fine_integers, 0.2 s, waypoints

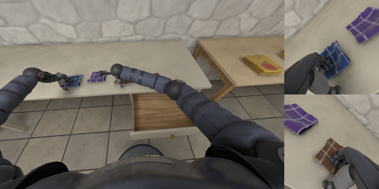R 615 103 818, -5 0 -100, 100 1 -5, 54, tips 15 14 124, 21 82 125, 4 82 125, -12 79 121, -28 81 109. L 618 493 818, -6 1 -100, -100 0 6, 53, tips 15 -14 124, 21 -82 125, 4 -82 125, -12 -79 122, -27 -81 109. Base. Head -5 55. Camera 122 -6 1354, 57 -5 -82, -9 -100 0
61488,10326,81757,-21904,-22014,543,5358,1503,1353,12436,2084,8219,12544,422,8203,12505,-1223,7894,12136,-2754,8080,10935,61830,49338,81815,21991,-21901,-691,5302,1510,-1392,12403,2113,-8160,12527,388,-8227,12508,-1249,-7933,12163,-2747,-8123,10941,0,0,0,-875,9593

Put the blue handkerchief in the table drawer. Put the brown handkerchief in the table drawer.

60070,10367,81645,-21869,-21986,621,5332,1486,1280,12440,2084,8060,12546,421,8103,12510,-1223,8102,12134,-2755,8344,10933,60279,49307,81724,21955,-21876,-703,4903,1504,-1548,12402,2112,-7982,12526,388,-8110,12509,-1251,-7820,12159,-2748,-8018,10940,-1,0,1,-872,9593
